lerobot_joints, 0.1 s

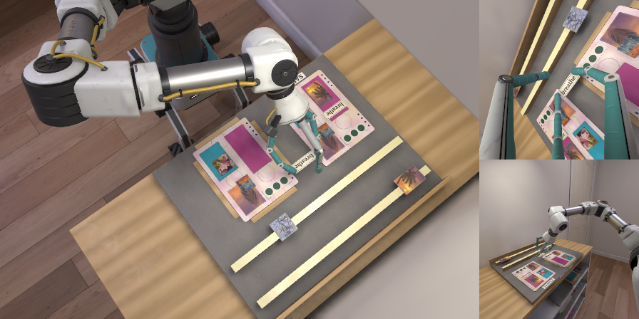R joints 143 26 -106 105 -99 70 75, 693 14 83, 61 6 -79, -79 -9 -61, 57, tips 0 -29 198, 34 16 199, -34 15 199. Torso joints 114. Base. Camera 860 -271 997, -27 16 -95, 52 85 0
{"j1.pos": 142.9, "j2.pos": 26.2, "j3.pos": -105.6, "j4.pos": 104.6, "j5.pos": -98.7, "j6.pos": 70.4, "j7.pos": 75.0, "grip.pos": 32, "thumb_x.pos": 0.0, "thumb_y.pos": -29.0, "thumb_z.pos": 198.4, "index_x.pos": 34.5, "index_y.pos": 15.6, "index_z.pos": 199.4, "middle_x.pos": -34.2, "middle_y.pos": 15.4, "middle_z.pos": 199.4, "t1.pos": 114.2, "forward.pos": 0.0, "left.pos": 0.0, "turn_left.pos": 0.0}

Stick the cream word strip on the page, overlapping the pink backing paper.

{"j1.pos": 145.5, "j2.pos": 34.9, "j3.pos": -106.2, "j4.pos": 114.7, "j5.pos": -98.6, "j6.pos": 71.7, "j7.pos": 75.9, "grip.pos": 24, "thumb_x.pos": 0.0, "thumb_y.pos": -28.8, "thumb_z.pos": 198.3, "index_x.pos": 25.6, "index_y.pos": 15.4, "index_z.pos": 198.3, "middle_x.pos": -25.2, "middle_y.pos": 15.1, "middle_z.pos": 198.3, "t1.pos": 113.2, "forward.pos": 0.0, "left.pos": 0.0, "turn_left.pos": 0.0}
